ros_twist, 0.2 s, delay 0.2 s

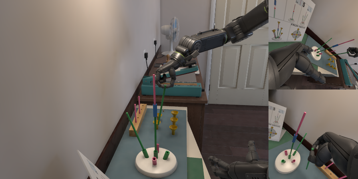R 464 -309 231, 16 33 -93, 99 -5 15, 0, tips 15 29 91, 16 44 92, 6 37 55, -9 36 49, -18 34 44. L 397 49 191, -22 -96 -15, -88 13 45, 81, tips 13 10 103, 18 -89 104, 3 -90 105, -11 -90 102, -24 -88 86. Base. Camera 678 455 533, -12 -93 -36, -99 15 -5

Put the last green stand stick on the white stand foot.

right_twist: {linear: {x: -0.055, y: 0.196, z: -0.036}, angular: {x: -0.01, y: -0.12, z: 0.61}}
right_gripper: {position: 0.000}
right_thumb: {thumb_x: 0.000, thumb_y: 0.000, thumb_z: 0.000}
right_index: {index_x: 0.000, index_y: 0.000, index_z: 0.000}
right_middle: {middle_x: 0.000, middle_y: 0.000, middle_z: 0.000}
right_ring: {ring_x: 0.000, ring_y: 0.000, ring_z: 0.000}
right_little: {little_x: 0.000, little_y: 0.000, little_z: 0.000}
left_twist: {linear: {x: 0.000, y: 0.000, z: 0.000}, angular: {x: 0.00, y: 0.00, z: 0.00}}
left_gripper: {position: 0.081}
left_thumb: {thumb_x: 0.000, thumb_y: 0.000, thumb_z: 0.000}
left_index: {index_x: 0.000, index_y: 0.000, index_z: 0.000}
left_middle: {middle_x: 0.000, middle_y: 0.000, middle_z: 0.000}
left_ring: {ring_x: 0.000, ring_y: 0.000, ring_z: 0.000}
left_little: {little_x: 0.000, little_y: 0.000, little_z: 0.000}
cmd_vel: {linear: {x: 0.000, y: 0.000}, angular: {z: 0.00}}
